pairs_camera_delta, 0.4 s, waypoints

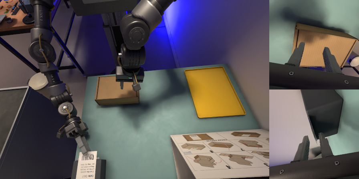R -208 261 559, 55 75 -36, 8 39 92, 24. L -31 -14 615, -12 49 86, -99 -3 -12, 44. Base. Camera 1522, -9 -49 -87

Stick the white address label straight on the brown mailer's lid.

R: position x=+5 y=+9 z=-4 rotation rx=-0.3 ry=+0.2 rz=+0.0 | L: position x=+0 y=-1 z=+0 rotation rx=+0.0 ry=-0.1 rz=-0.1
